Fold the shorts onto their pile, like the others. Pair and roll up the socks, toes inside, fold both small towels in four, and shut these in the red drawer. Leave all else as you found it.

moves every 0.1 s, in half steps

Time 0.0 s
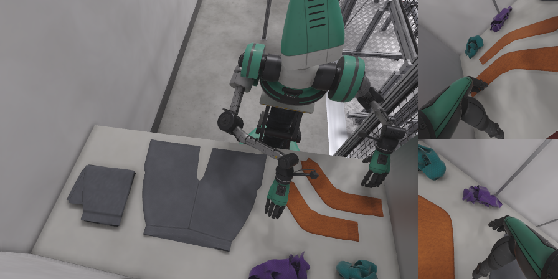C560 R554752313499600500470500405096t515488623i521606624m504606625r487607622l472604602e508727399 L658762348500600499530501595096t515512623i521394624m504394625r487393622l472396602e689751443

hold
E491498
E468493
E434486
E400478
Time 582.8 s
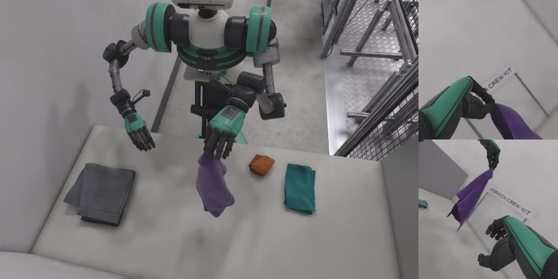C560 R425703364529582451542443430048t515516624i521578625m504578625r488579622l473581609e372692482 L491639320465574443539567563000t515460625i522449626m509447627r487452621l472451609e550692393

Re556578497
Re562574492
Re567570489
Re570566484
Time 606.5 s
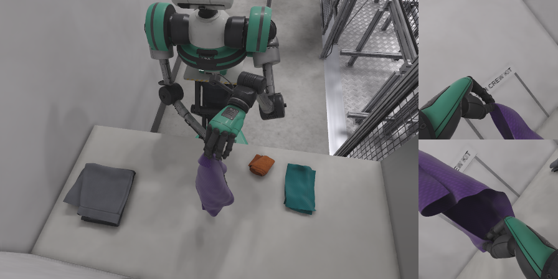C560 R499736325563500422422499437000t515542624i522551626m503547626r488547622l472549610e438717440 L491639320465574443539567563000t515460625i522449626m509447627r487452621l472451609e550692393

R493494503500494498500 L504498501502496500500
R485488507500486498500 L509498502504494499500
R470482512498478498500 L513500506506490497500
R461476518496470501500 L516500507507486497500
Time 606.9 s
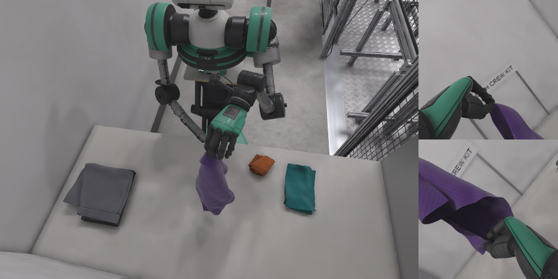C560 R497735326568499426426500432000t515542624i522551626m503547626r488547622l472549610e431718441 L492639320467576444537565566000t515460625i522449626m509447627r487452621l472451609e550691393

R455474521495466505500 L518500509507484497500
R455472521496466509500e403480505 L518502509507484497500
R453472519498468513500e407472502 L518504507507484497500
R451472520499470515500e413466503 L519506504509484496500
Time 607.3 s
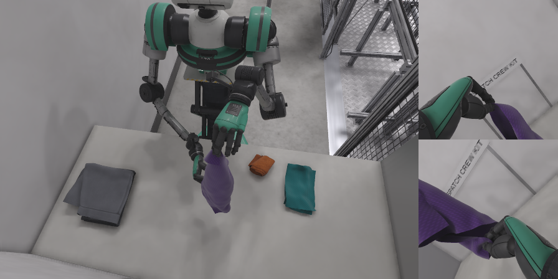C560 R487729331584502446446495416000t515542624i522552626m503547626r488547622l472549610e411715443 L497640322476580445530560574000t515460625i522449626m509447628r487452621l472451609e550690392

R451472520499470516500 L517506505509484496500
R451474520502470520500 L515508505507484497500
R451476520502472522500 L513508506507484497500
R451474522503474524500e429448502 L513508504507484497500
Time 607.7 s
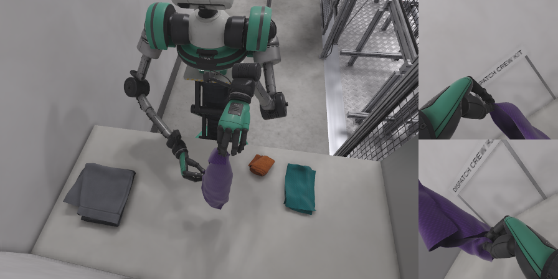C560 R477724336592514464465490407000t515543624i522552626m503548626r488547622l472549610e396707444 L500642323484583447522555580000t514460625i522449626m509447628r487452621l472451609e550689391

R451474522505476526500e422416485 L513510504509486496500
R451476520505478526500e419382469 L513512504509486496500
R447478519505482527500e429370471 L511510504508484498500
R445480521506486529500e443376481 L511514502508484498500
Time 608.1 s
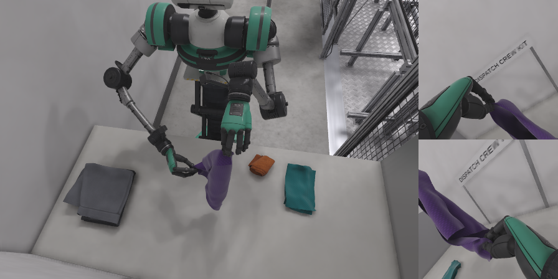C560 R467721341592533478481488403000t515543624i522552626m503548626r488547622l472549610e380687440 L503645324491587451514550585000t514460625i522449626m509447628r487452621l472451609e550688391

R446478517504492532500 L509516502510482498500
R447478512502498532500 L509520502512480498500
R447478510500502533500e476502543 L509526502510480500500
R445476511499502535500e479502541 L509530502510480500500
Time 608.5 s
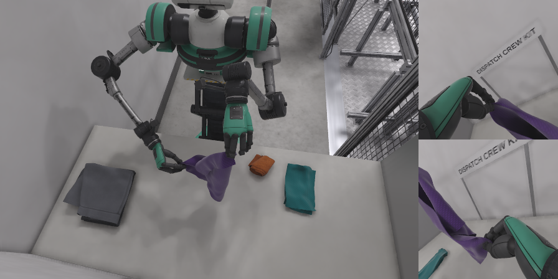C560 R455717344583553481486487402000t515543624i522552626m503548625r488547622l472549610e373677445 L505649324498590456503544590000t514460625i522449626m509447628r487452621l472451609e549687390

R445478509499502535500e479484531 L509536502510480500500
R446478504499502535500e481470520 L509538502512480500500
R445480503498502533500 L506542501512480500500
R447478502498502533500 L504542499510478500500
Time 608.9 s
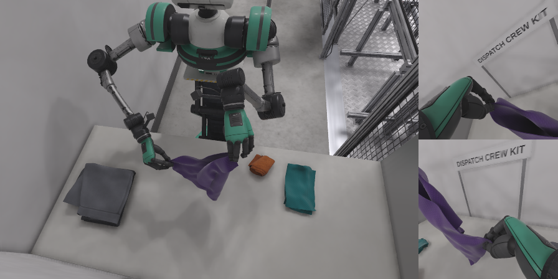C560 R442713345567571479488482402000t515543624i522552626m503548626r488547622l472549610e369673450 L507657325503593464490536593000t514460625i522449626m509447628r487452621l472451609e548689391

R448480504499502535500 L504546499510478500500
R448480504499504535500 L502548500510478500500
R447480502498504533500 L500554500509478502500
R449482500498502533500 L496560501509476502500
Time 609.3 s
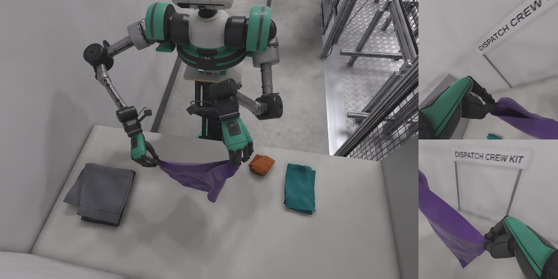C560 R432710345550584477489479403000t515543624i522552626m503548626r488547622l472549610e367668453 L508666325507595470477531592000t514460625i522449626m509447628r487452621l472451609e546692393

R451482499498502533500 L494564501509476502500
R453484499500502533500 L492568500509476502500
R455486499500504531500 L490568500507476503500
R457488498500502531500 L490568500507478503500
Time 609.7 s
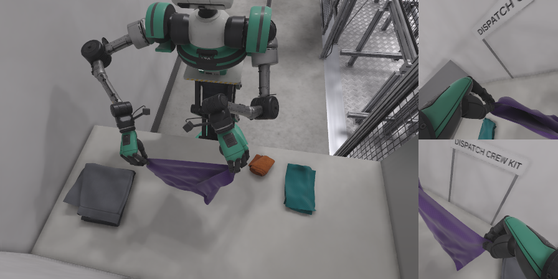C560 R420707345526593475493476403000t515543624i522553626m503548626r488547622l472549610e366665455 L506682325510597478458524588000t514460625i522449626m509447628r487452621l472451609e543697396

R461488497499502529500 L490568502505480503500e491520514
R463488497499502527500 L488568502505480503500e490518512
R469490496498502523500 L490560500504482501500
R473492497500502520500 L492552500504486501500
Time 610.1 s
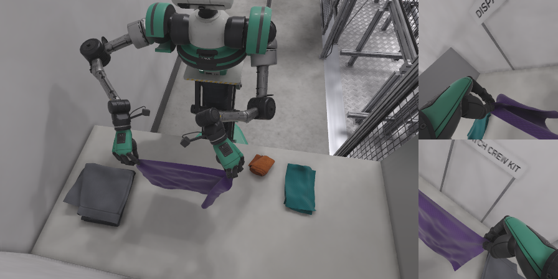C560 R411705345508596475496475403000t515544624i522553626m503548626r488547622l472549610e366663455 L503696325510598484446519582000t514460625i522449626m509447628r487452621l472451609e540701399

R479494496499502516500 L494538499504490501500
R483496497500502510500 L496528501502492502500
L500514500
R496500501500500502500
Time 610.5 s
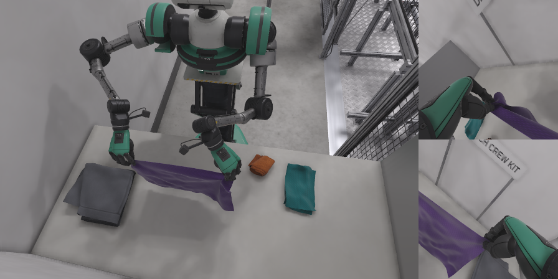C560 R408704344501597475497475403000t515544624i522553626m503548626r488547622l472549610e366663454 L502702325510599486441517579000t514460625i522449626m509447627r487452621l472451609e538702400

L504498499
hold
R496500501
hold
